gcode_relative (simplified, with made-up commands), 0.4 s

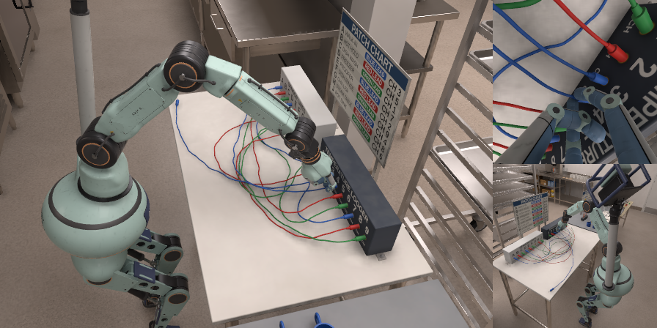R 601 -191 58, 42 0 -91, 91 1 42, 16, tips 0 28 101, 9 2 146, -10 1 147. Base. Camera 132 -1050 1037, 18 71 -68, 97 -24 0

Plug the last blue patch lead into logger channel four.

G91 G1 X0.0 Y0.0 Z0.0 A0.0 B0.0 C0.0 S31.6
M100 (thumb) 0.0 0.1 1.0
M100 (index) 1.4 2.6 -0.3
M100 (middle) -1.5 2.8 -0.2
M100 (base) 0.4 0.0 0.0
